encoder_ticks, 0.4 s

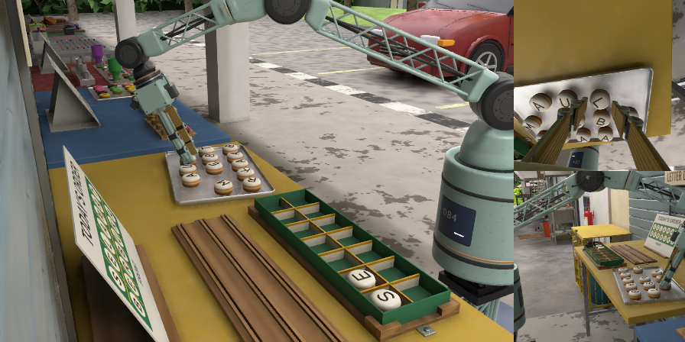R joints 32 62 51 -1 92 -3, 791 -485 42, -37 20 -91, -48 -88 0, 61. Torso joints 24. Camera 1198 912 532, -39 -85 -36, -91 42 -1
2412,2753,2627,2032,3096,2011,61,24

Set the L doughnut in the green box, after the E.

2412,2754,2626,2032,3097,2011,45,24
